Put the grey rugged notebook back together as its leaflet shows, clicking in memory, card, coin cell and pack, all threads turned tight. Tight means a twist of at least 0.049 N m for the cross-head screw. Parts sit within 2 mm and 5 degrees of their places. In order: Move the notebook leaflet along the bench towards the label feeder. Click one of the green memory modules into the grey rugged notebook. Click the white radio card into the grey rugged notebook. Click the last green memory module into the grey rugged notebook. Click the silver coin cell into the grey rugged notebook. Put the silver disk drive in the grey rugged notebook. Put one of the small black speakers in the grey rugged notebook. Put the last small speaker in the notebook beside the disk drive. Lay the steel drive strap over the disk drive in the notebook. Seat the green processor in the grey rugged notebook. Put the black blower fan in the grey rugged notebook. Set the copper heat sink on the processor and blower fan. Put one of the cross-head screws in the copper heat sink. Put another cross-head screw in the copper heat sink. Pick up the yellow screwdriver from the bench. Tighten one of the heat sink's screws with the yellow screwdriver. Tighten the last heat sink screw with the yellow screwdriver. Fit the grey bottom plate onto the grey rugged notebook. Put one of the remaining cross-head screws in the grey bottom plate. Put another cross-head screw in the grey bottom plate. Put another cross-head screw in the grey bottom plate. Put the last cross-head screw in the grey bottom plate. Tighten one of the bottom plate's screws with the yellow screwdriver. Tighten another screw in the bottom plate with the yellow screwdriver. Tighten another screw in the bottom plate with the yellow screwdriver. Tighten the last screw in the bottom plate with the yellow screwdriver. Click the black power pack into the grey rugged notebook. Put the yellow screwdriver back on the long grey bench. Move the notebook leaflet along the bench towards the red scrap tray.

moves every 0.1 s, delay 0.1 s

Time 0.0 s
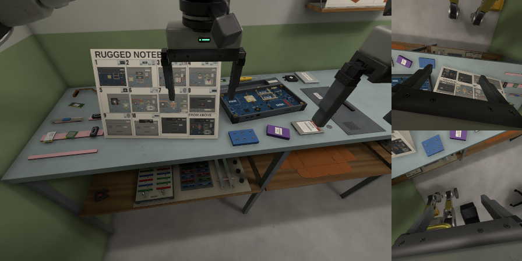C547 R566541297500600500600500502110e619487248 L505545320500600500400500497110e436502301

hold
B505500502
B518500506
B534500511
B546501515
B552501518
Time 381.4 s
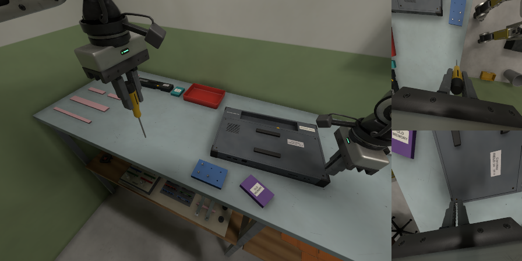C547 R592594305500600500532500595006e631528245 L467551323502600500453501412021e404510290

R501507501
hold
R499501500
hold
hold
hold
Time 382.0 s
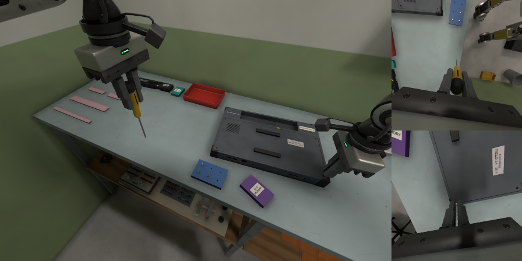C547 R593597305500600500532500595006e631528245 L467551323502600500453501412021e404510290

R500502499500501500500
R499503499
R499505498
R499506498
R500506499
R500505500
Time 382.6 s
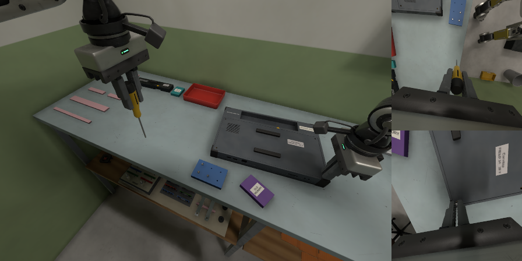C547 R592599304500600500533500594006e631529245 L467551323502600500453501412021e404510290

R500505500
hold
R500506500
hold
hold
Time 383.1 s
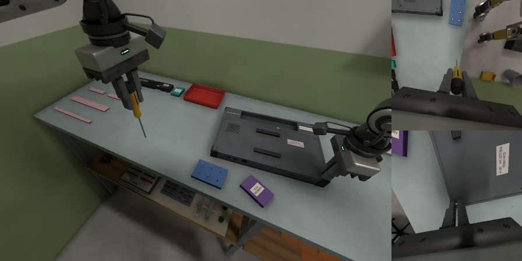C546 R593599304500600500533500594006e631529245 L467551323502600500453501412021e404510290

R500501500
R500497500
R501496500
hold
R501501500
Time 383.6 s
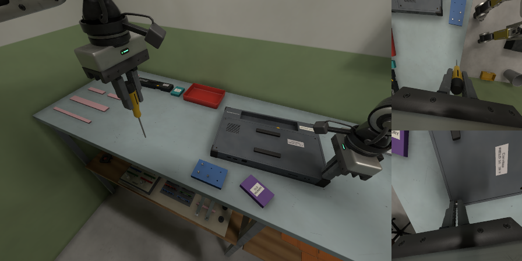C547 R593598304500600500533500594006e630529245 L467551323502600500453500412021e404510290

R501503500
R500504500
R500505500
R500504500
R500505500
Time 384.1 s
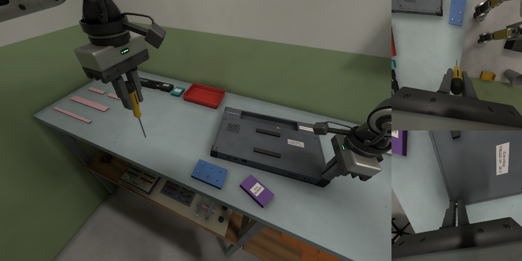C546 R593599304500600500533500594006e631529245 L467551323502600500453501412021e404510290

hold
hold
hold
R500501500
R500497500
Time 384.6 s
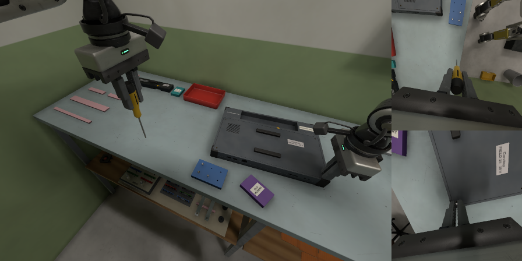C546 R593599304500600500533500594006e631529245 L467551323502600500453501412021e404510290

R500496500
R499497500
R499500501
R500503501
R500505500
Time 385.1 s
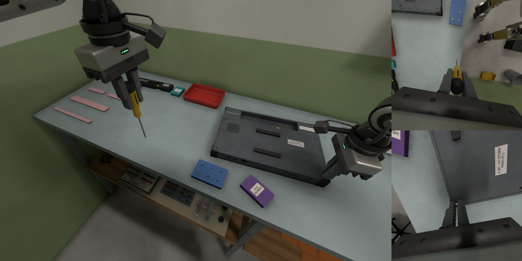C547 R593598305500600500533500594006e631529245 L467551323502600500453501412021e404510290

R500505499
R500504500
R500502500
hold
hold
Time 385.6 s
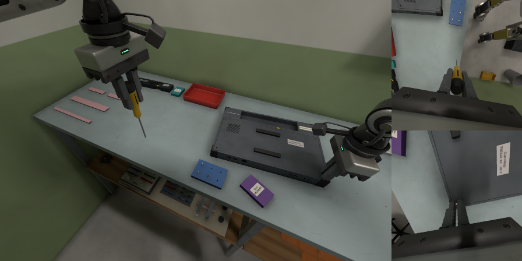C546 R593600305500600500533500594006e631529245 L467551323502600500453501412021e404510290

hold
R500502500500500500510
R500502500500500500507
hold
hold
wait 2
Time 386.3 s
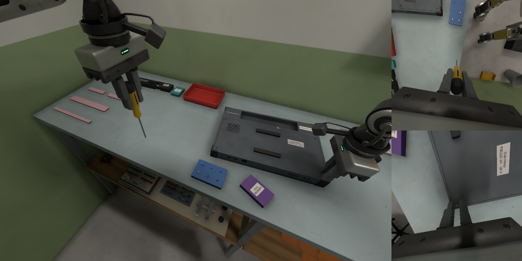C547 R593600304500600500533500594013e630529245 L467551323502600500453501412021e404510290

R500499500
R499494500
R493487501500496500500
R483482501500491500500
R467483501500483500506e497501519
R451489502500475500500
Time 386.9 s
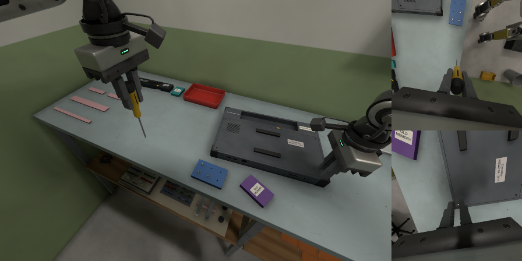C547 R589595305500600500527500596013e630529247 L467551323502600500453501412021e404510290

R440495503500469500500
R433499502500466500500
R431500502500465500500
R431500502500465500500
R431500503500465500500e455508556
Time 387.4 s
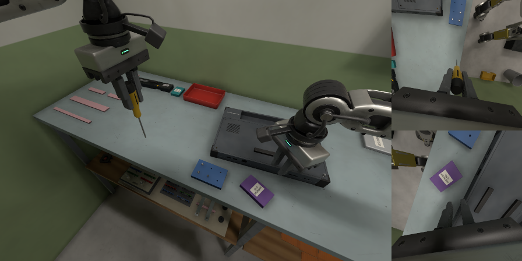C547 R554592306500600500465500594019e620535271 L467551323502600500453501412021e404510290

R431500503500464501500
R433500502500465501500
R437502501500468500500
R448505501500474500500
R464510501500482501500
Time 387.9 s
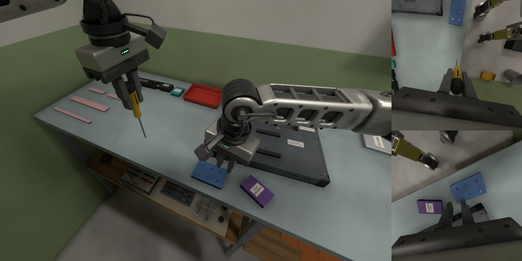C547 R518593307501600500416501555019e592539297 L467551323502600500453500412021e404510290

R480514501500489501500
R492516501
R499515500
R501511500
R500506500
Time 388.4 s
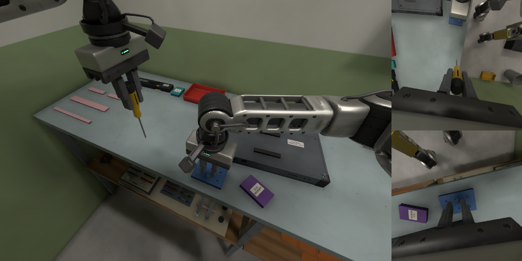C547 R511600307501600499410501543019e582543301 L467551323502600500453501412021e404510290

R500502500
hold
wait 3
R500502500
R500503500
R499506499
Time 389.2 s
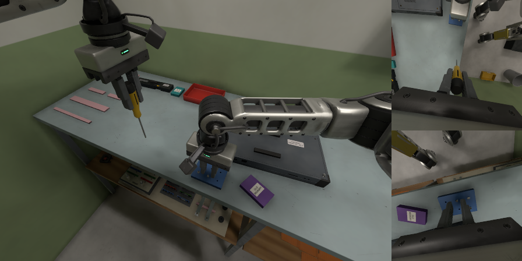C547 R511601308500600500410500543019e582544300 L467551323502600500453501412021e404510290

R499508499
R500508500
R500507500
R500505500
hold
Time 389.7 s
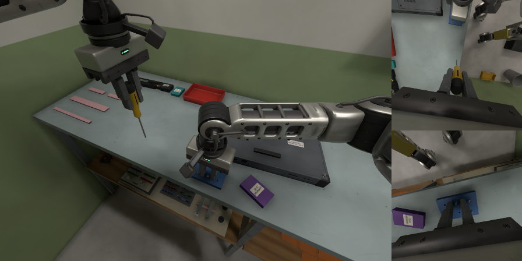C547 R511605307500600500410501543019e582546300 L467551323502600500453501412021e404510290

R500501500
R500500500500500500481
R500500500
hold
hold
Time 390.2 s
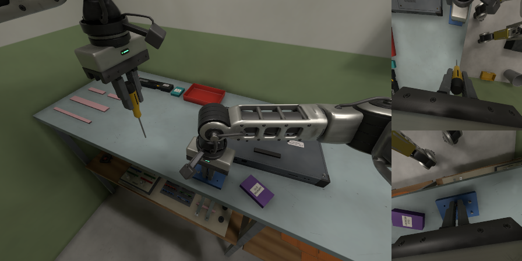C547 R511606307500600500410501543006e582546300 L467551323502600500453501412021e404510290

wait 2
R500494500
R500486501
R501476503500501500500
R503470507500504500500
R508472520500511500500
